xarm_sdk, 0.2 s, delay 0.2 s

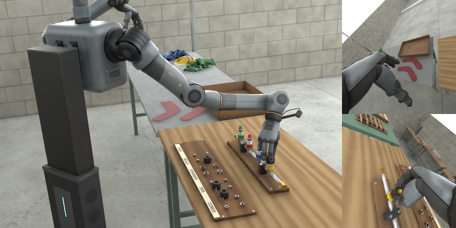R 360 -626 105, -1 1 -100, -100 -7 0, 25, tips 15 25 123, 25 66 124, 6 67 125, -13 42 57. L 562 229 530, 0 0 -100, -100 0 0, 96, tips 17 13 122, 29 -106 123, 6 -107 125, -18 -107 121. Base. Camera -1036 -1279 841, 73 59 -34, 61 -79 -7
right.set_servo_cartesian([359.6, -625.8, 104.5, 179.7, 0.4, -86.0])
right.set_gripper_position(221)
right.move_thumb(14.8, 25.0, 123.4)
right.move_index(25.3, 66.2, 124.5)
right.move_middle(5.6, 66.6, 124.8)
right.move_ring(-13.5, 42.0, 56.8)
left.set_servo_cartesian([561.5, 228.9, 530.4, 180.0, 0.0, -90.0])
left.set_gripper_position(850)
left.move_thumb(17.0, 12.7, 122.0)
left.move_index(29.1, -106.0, 123.5)
left.move_middle(5.6, -106.9, 124.6)
left.move_ring(-18.0, -107.0, 121.0)
base.move(0.0, 0.0, 0.0)

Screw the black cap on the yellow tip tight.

right.set_servo_cartesian([361.2, -626.0, 105.9, 179.7, 0.4, -86.0])
right.set_gripper_position(318)
right.move_thumb(15.9, 18.5, 123.4)
right.move_index(25.9, 72.7, 124.4)
right.move_middle(5.6, 74.4, 124.4)
right.move_ring(-13.5, 41.1, 59.2)
left.set_servo_cartesian([560.4, 230.3, 530.7, 180.0, 0.0, -90.0])
base.move(-0.1, 0.0, 0.0)
